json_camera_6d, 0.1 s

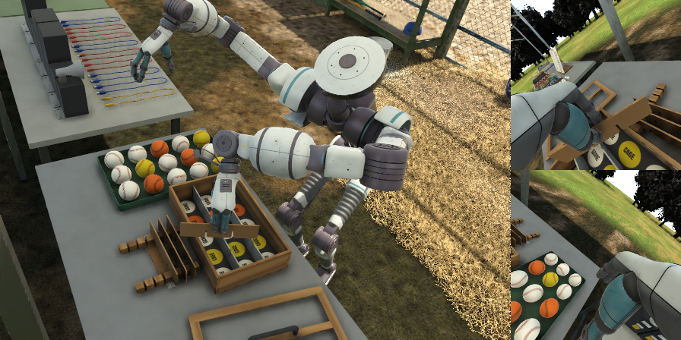R -377 -367 1643, -11 76 64, -75 36 -55, 119, tips 21 -14 152, 30 130 154, 6 130 155. L -108 170 1326, -8 81 58, -7 -59 81, 0, tips 21 -48 153, 33 -67 154, 9 -67 154. Base. Camera 1170, 11 -75 -65
{"right": {"position": [-0.377, -0.367, 1.643], "rotation": [0.647, 0.546, -0.532, -0.754, 0.356, -0.551], "gripper": 0.119, "thumb": [0.021, -0.014, 0.152], "index": [0.030, 0.130, 0.154], "middle": [0.006, 0.130, 0.155]}, "left": {"position": [-0.108, 0.170, 1.326], "rotation": [-0.994, -0.028, -0.106, -0.070, -0.587, 0.807], "gripper": 0.000, "thumb": [0.021, -0.048, 0.153], "index": [0.033, -0.067, 0.154], "middle": [0.009, -0.067, 0.154]}, "base": [0.000, 0.000, 0.000]}

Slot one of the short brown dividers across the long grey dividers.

{"right": {"position": [-0.377, -0.368, 1.643], "rotation": [0.647, 0.546, -0.532, -0.754, 0.356, -0.551], "gripper": 0.119, "thumb": [0.021, -0.014, 0.152], "index": [0.030, 0.130, 0.154], "middle": [0.006, 0.130, 0.155]}, "left": {"position": [-0.079, 0.170, 1.330], "rotation": [-0.972, 0.080, -0.219, -0.224, -0.580, 0.783], "gripper": 0.000, "thumb": [0.022, -0.062, 0.148], "index": [0.032, -0.060, 0.151], "middle": [0.008, -0.062, 0.151]}, "base": [0.000, 0.000, 0.000]}
